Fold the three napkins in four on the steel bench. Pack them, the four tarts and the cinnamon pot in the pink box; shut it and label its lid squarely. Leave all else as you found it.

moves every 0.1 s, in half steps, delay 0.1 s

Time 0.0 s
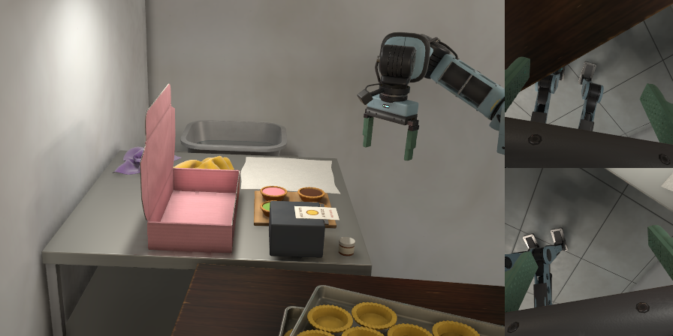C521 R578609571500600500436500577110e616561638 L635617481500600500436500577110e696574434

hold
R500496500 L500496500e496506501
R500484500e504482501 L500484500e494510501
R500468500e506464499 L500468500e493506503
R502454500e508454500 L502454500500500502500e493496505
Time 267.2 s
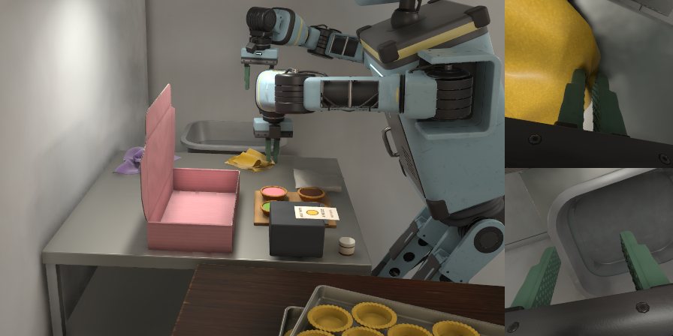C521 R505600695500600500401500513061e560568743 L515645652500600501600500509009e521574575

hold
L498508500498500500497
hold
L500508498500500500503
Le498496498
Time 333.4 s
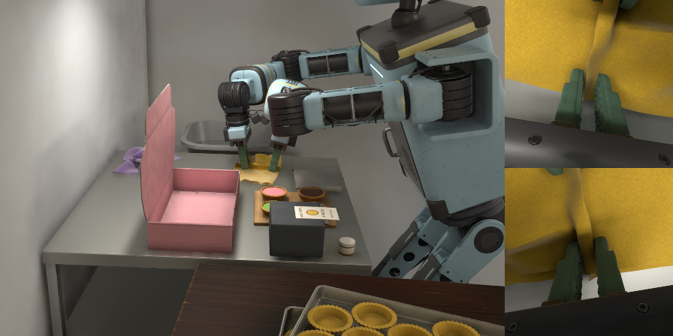C521 R496645637518598497485500401014e527583703 L515645635481598504516499599012e518581556

hold
R502510500500500500494 L498510498500500500497
L498510498500500500505
L498510498498498500509
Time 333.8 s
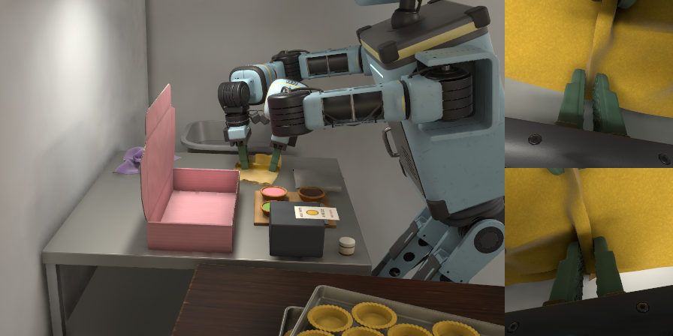C521 R496645637518598497485500401013e527583703 L515645635481598504516499599009e518581556

hold
hold
R500510502500500498504
hold
hold
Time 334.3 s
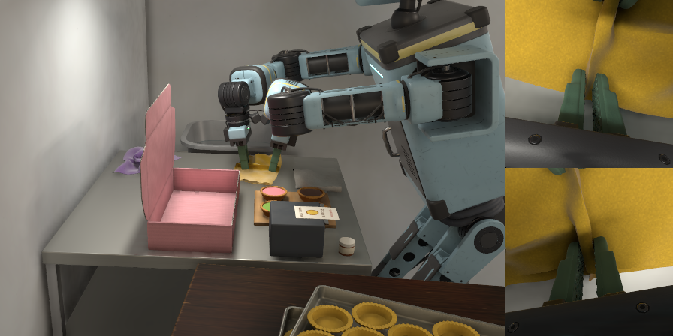C521 R496645637518598497486500401013e527583703 L515645635481598503515500599009e518581557

R498502500500500500500 L498500500500500500500
hold
L498502502
hold
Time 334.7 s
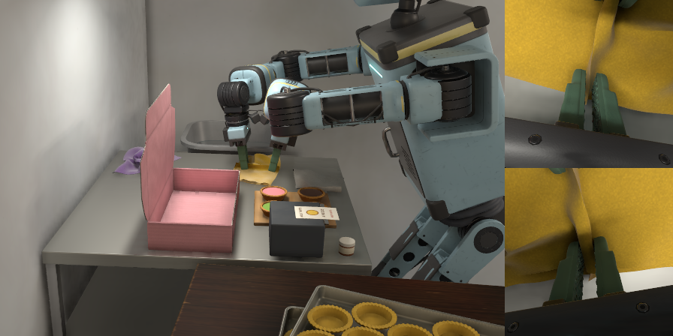C521 R495645637518598497486500401013e527583703 L515645635481598503515500599009e518581557

hold
hold
R500502500500500500490 L500502500500500500495
hold
hold
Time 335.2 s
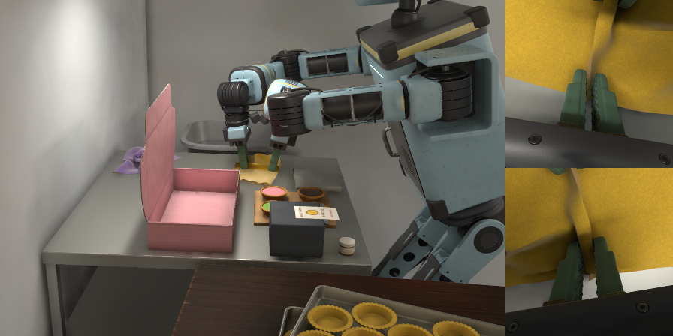C521 R495645637518598497485500401012e527583703 L515645635481598503515500599003e518581557

hold
hold
L500502500500500500490
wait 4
R502500500 L500500498
R502498500 L500496498
R502494500500500498500 L500492500
R500488502 L500490500
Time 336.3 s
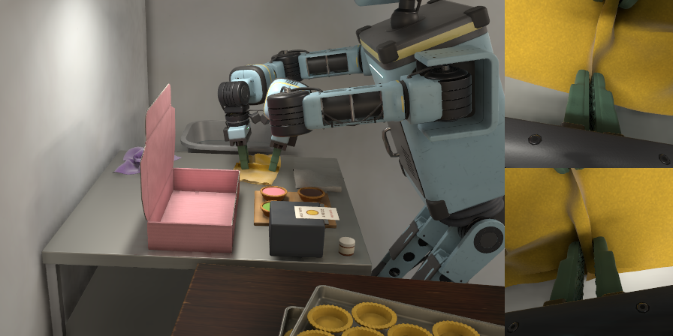C521 R496645637518598497485500401012e527583703 L515644635481598503515500599003e518581556

R500486502 L500488500
R500484500500502500500 L500486498
R502480500 L500480500500502498500
R500474502500502500500 L500474500
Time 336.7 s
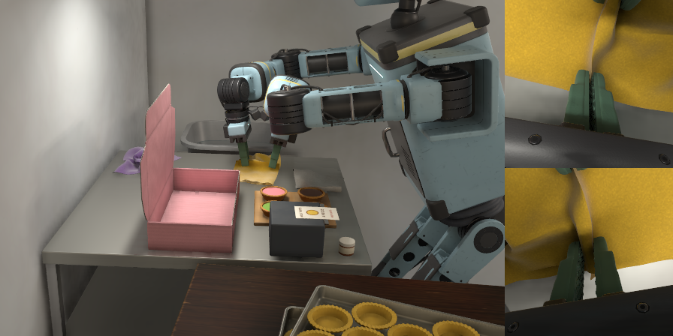C521 R496642638519598497485500401012e527581703 L515642635481598503515500599003e517580556

R499466504500504500500 L500466502498504500500
R499458506500506498500 L500458502
R501452506500506498500 L498452502500506500500
R499448506500506500500 L498450502500506500500
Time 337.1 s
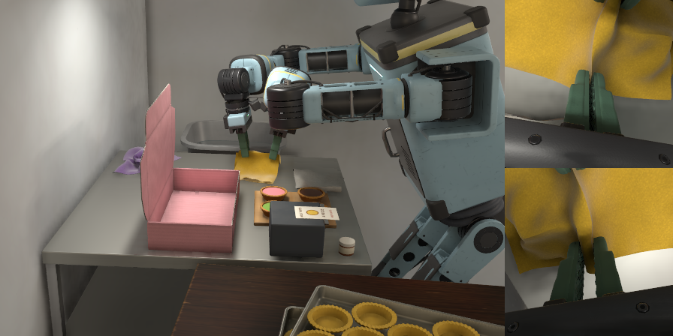C521 R496633639519598497481500402012e527577705 L515633635481598503518500598003e517575556

R499448506500506500500 L498448502500506500500e497466497
R499450506500506500500e500468508 L500448502500506500500
R499454506500504500500 L498452502500506500500
R499458506500504500500 L500458502500506500500
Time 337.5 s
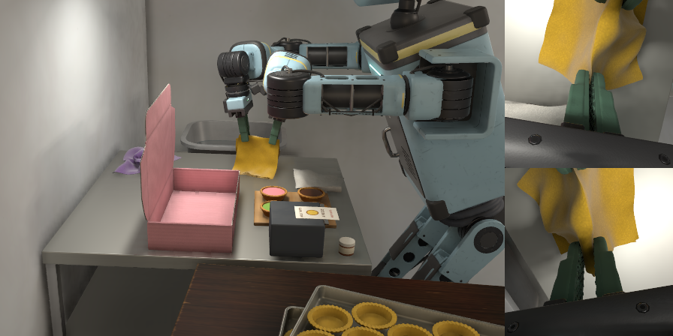C521 R495622640518598496477500403012e527571707 L514622635481598504523500597003e516568556

R499466504 L500468502
R500476502500502500500 L500476502500502500500
R500488502500502498500 L498488502500502500500
L500496500
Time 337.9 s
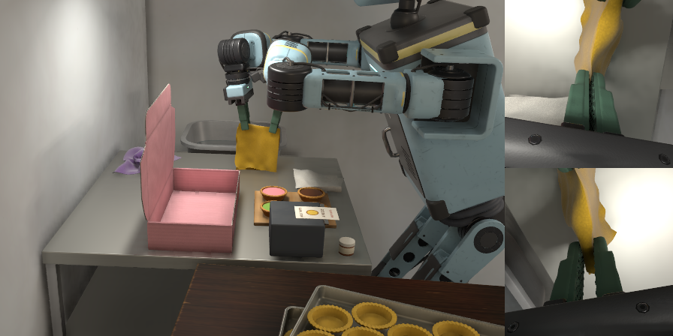C521 R495616641518598495475500403012e527569707 L514616636481598505525500597003e516566556

R500500500500500500500
hold
hold
hold
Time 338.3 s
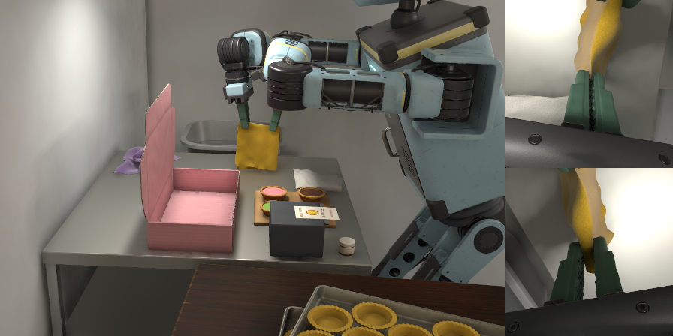C521 R495615641519598495475500403012e527569707 L514615636481598505525500597003e516565556

hold
hold
hold
hold
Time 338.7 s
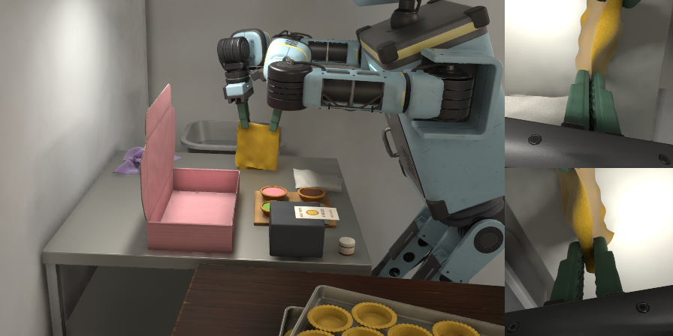C521 R495615641519598495475500403012e527569707 L514615636481598505525500597003e516565556

hold
R503500503500508500500 L502500500500508500500
R508498508500516500500 L504498499500516500500
R511498515500522500500 L506498499500522500500
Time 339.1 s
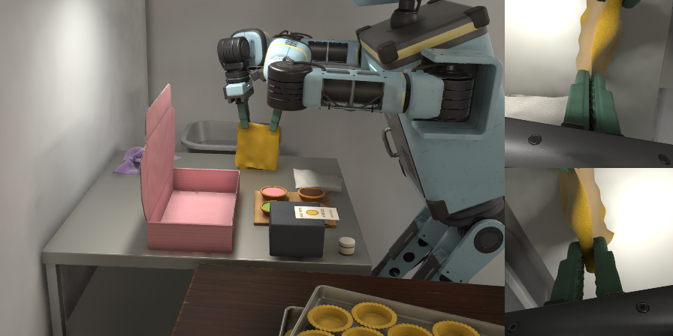C521 R495615641519598495472500404012e528569708 L514615636482598505528500596003e516565556

R515498518500526500500 L508498500500526500500
R518498520500530500500 L508498500500530500500
R518498520500532500500 L508498500500532498500
R520498519500532500500 L510498502500532498500
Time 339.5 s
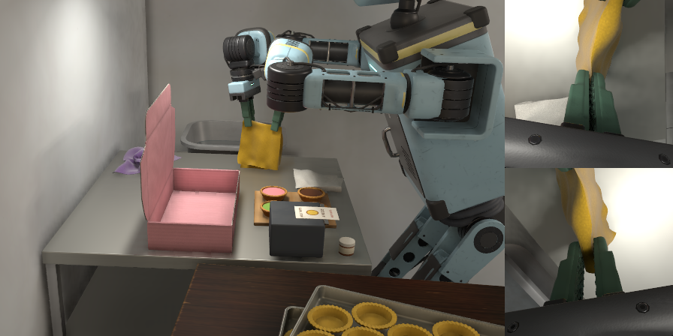C521 R499614645517598491452500412012e532569715 L516614636483598509548500588003e516566553

R524500520500532500500 L510498502500534500500e499494494
R526500522498536500500e526496539 L511498505500536500500
R527498524498538500500 L511498505500538500500
R529498525500538500500 L511500505500538500500
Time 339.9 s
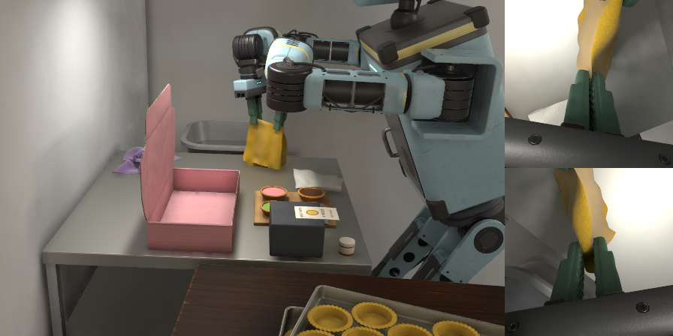C521 R503614649514598487433500426012e536569721 L518614636486598513567500575003e516565552

R530500523500538498500 L509502504500538500500
R528500521500538498500 L507500506500538500500
R531500519500538500500 L507500508500538500500
R531502519500538500500 L508502508500540500500
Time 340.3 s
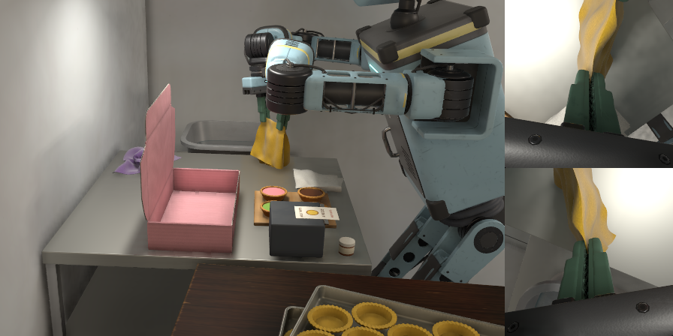C521 R510614654510598484415500448003e542569729 L520614637490598516585500552003e516566551

R531502519500538500500 L508502508500540500500
R527502516500536500500 L505502507500536500500
R526502514500534500500e527492524 L503502507500532500500
R522504511500530500500 L503504507498528500500
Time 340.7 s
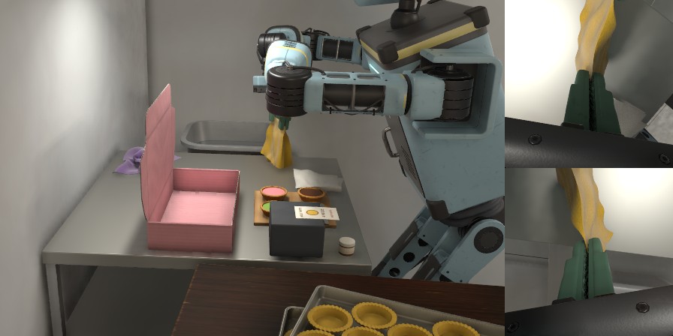C521 R517615658504598481403500477003e551569737 L521615639496598519597500523003e516568552

R521504509500526500500 L503504505498526500500
R519506506500522500500 L501504504500524500500e502498502
R515506505500520500500 L501506504500522500500
R512506503500518498500 L502508502500518500500
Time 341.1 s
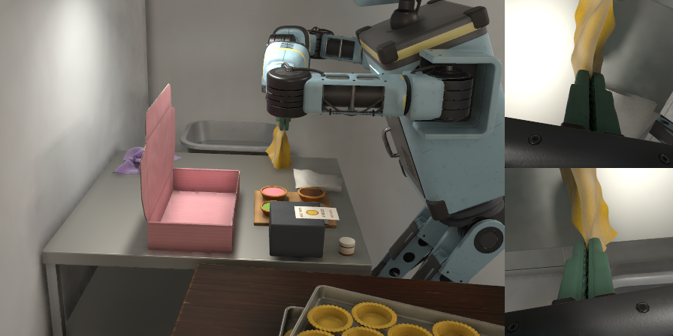C521 R521615659501598481400500494003e554568739 L522615640499598519600500506003e516568553

R508508502500514498500 L502510502500514498500
R502508502500508498500 L496508501500508498500
R496510501499504496500 L494508501501502496500
R488512499499502496500 L490510500499500496500
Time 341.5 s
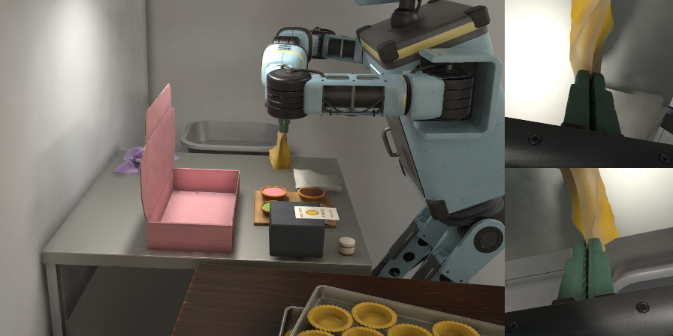C521 R523617660500598481400501505003e555569740 L522617641502598519600499495003e516570553

R484512500501500496500 L484512500499500496500
R481514502501498496500 L480514500501500496500
R479514502499500496500 L478514499501500496500
R475516501499500496500 L478516499499500496500
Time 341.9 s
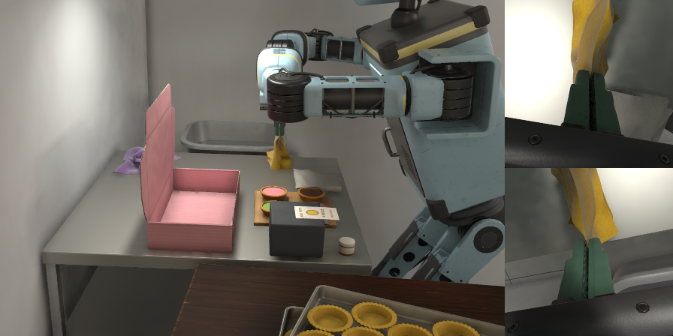C521 R520620660504598481400505505003e553570739 L519620641505598519600496495003e516571553

R475518501501500496500 L475518501499500496500
R471520502501500496500 L471520502501500496500
R469520501501500496500 L467522501501500496500
R467522501499500496500 L467522501499500496500
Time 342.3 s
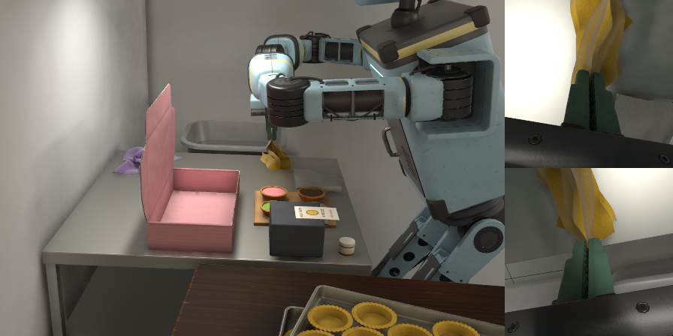C521 R513624661507598481400508505003e550573736 L512624641509598519600492495003e516575554

R467524501499500496500 L467524501499500496500
R469526503499500496500 L467524501501500496500
R469526501501500496500 L467526501501500496500
R467526501501502496500 L469526501501500496500
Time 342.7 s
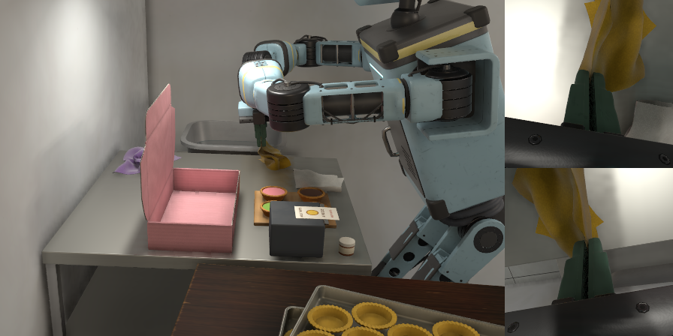C521 R507629661510597480401512504003e548575733 L506629641512598518599489495003e517577555

R467528501501500496500 L469528501499500496500
R471526502499500496500 L469526501499500496500
R473524502499500496500 L471524502501500496500
R473520502 L473520500501500496500
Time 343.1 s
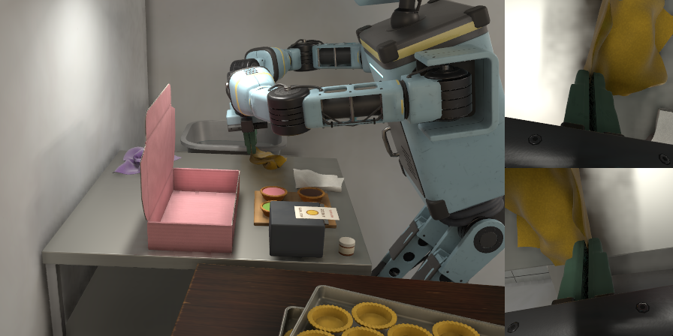C521 R499635661514597480401515505003e543578728 L498635642516597518599485495003e518581560

R475518501500500498500e485500484 L475518501e502500517
R475516501501500496500 L477516501500500498500
R477516501 L475514501500500498500
R480514500500500498500 L478514499
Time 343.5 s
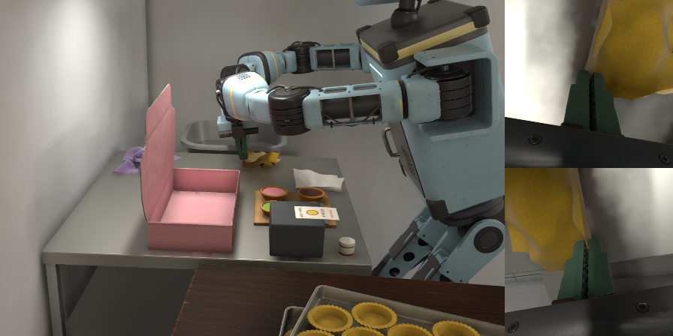C521 R495639661516597480402518505003e541579726 L494639642518597518598483495003e519581563

R482512500500500498500 L482512500498500498500
R485508501 L485510501
R491506502 L491506502
R496504501
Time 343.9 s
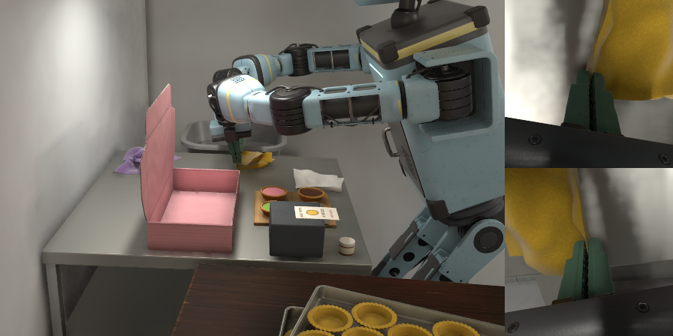C521 R491641661518596480402519505003e538580723 L490641642520596518598481496003e520582567

L498502500
hold
hold
hold
R498502500500500500510 L498500500500500500510
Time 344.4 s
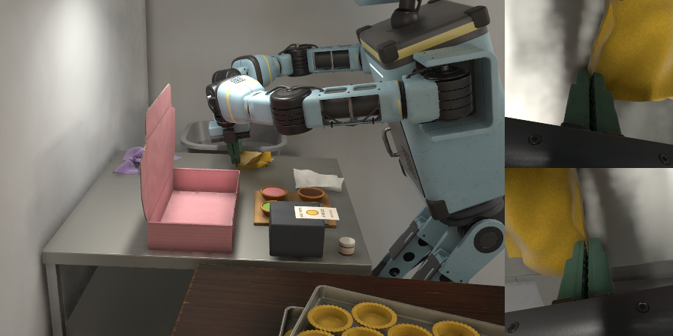C521 R490642662518596480402519505003e538580722 L489642642519596518598481496003e520582567

R496504499500500500516 L494502499500500500515
R492504500 L492502500
R490502500 L492502500
R487500501 L489502502
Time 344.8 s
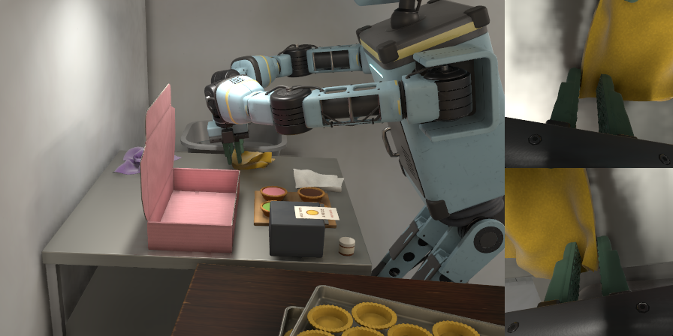C521 R489642662518596480402519505019e538581722 L488642642519596518598481496018e520582568

R485502501500500500504 L485502501500500500504
R484502500 L483502502
R482502500 L481502502
R484500500 L485500501
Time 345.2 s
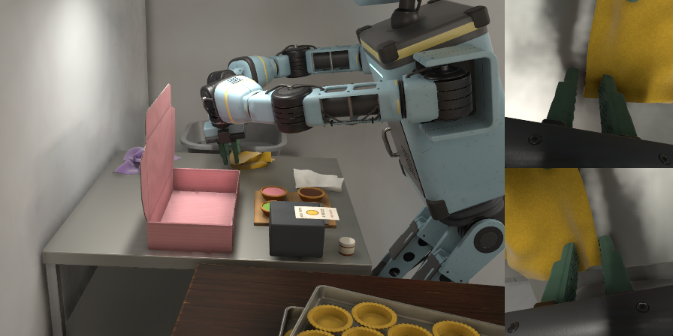C521 R486643662518596480402519505023e536581720 L485643642520596518598481496022e521582571

R490498500500500500504 L488498499500500500504
R496490501 L495490497
R499480504 L499482494
R501468506 L501468488
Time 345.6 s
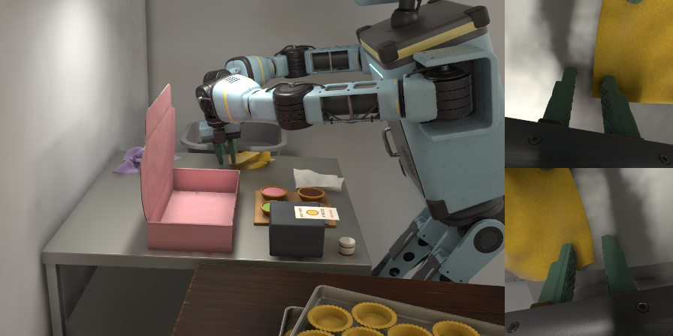C521 R484641662518596480402519505027e535580719 L483641642520596518598481496026e522581573

R503458507500500500504 L503458486500500500504
R505454507 L504454482
R507456508500500500508 L504454480
R510460508500500502500e509476516 L508456473502500502500e484478451
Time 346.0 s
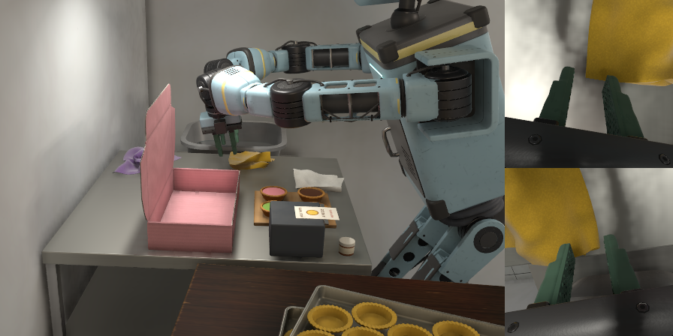C521 R484634663518596480402519505031e536577720 L483634639520596518598481496030e520578568

R516462510501500504508 L515460469503500505504e483480437
R526464510503500507500 L525462460503500507500e486484423
R535464510504500509508 L533460454504500509500
R539466511503500513500 L536460449506500511500
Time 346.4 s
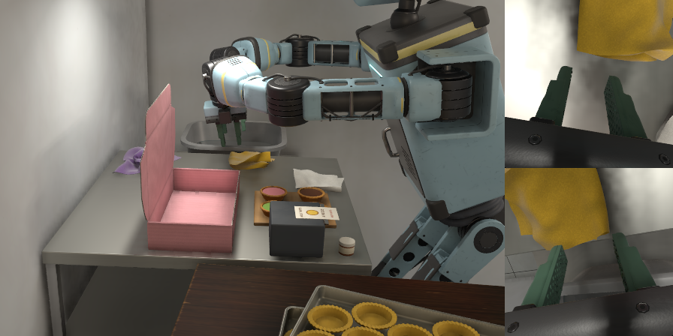C521 R488625665515597481401516505047e539573725 L486625632516597519599484495034e516574555

R539468509503500513508 L538462447505500513504
R539472509506500511500 L537466451506500511500
R535476508506498511508 L534470456506500511500
R529482506502498511500 L528478465504500509500
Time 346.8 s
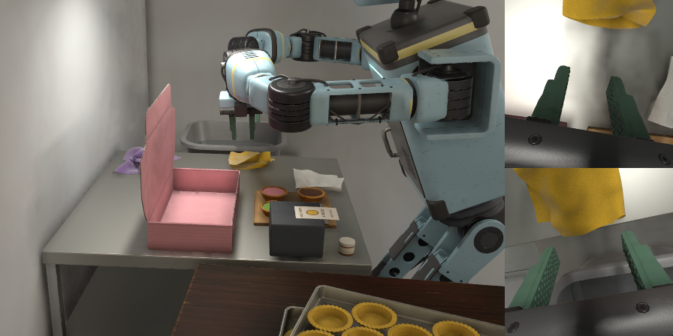C521 R497618667504599485400505505069e547569733 L495616620505597524600496495038e517571532

R521488505501500506500 L520484476503500507500
R509494504502500502500 L509492488
L503498495500500500503
R500500500500500500500
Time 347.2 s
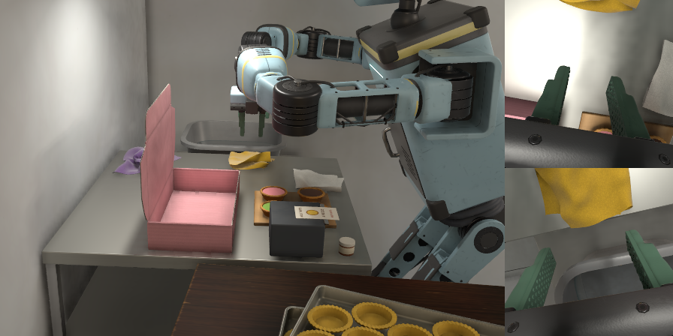C521 R501615668499599486400500505071e549568736 L498613616501597526600500495038e518570527

hold
hold
hold
hold
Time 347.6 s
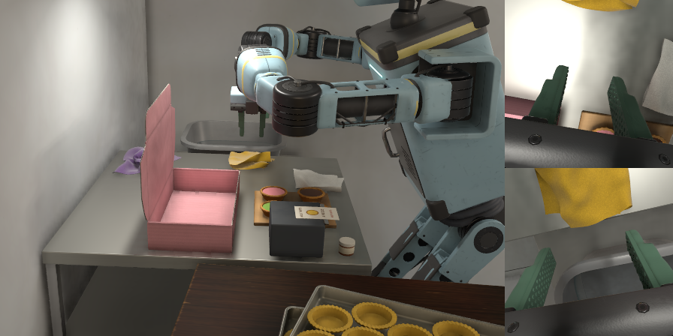C521 R501615668499599486400500505071e549568736 L498613616501597526600500495041e518570527

R501502494500494500497
R502502490502488500500
R505502487502484502497
R505504485502482502494
